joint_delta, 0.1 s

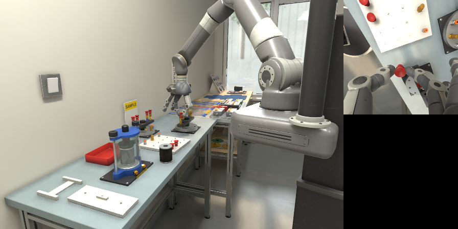R joints 29 32 22 104 -30 52 -6, 596 -111 1001, 3 0 -100, 99 -12 3, 20, tips 0 -24 175, 30 111 167, 0 19 178, -30 111 167. Torso joints 827. Base. Camera -173 772 1257, 67 -71 -22, -73 -69 -3

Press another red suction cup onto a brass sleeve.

R518537490398485575426485t500503499i500500500m500496499r500500500
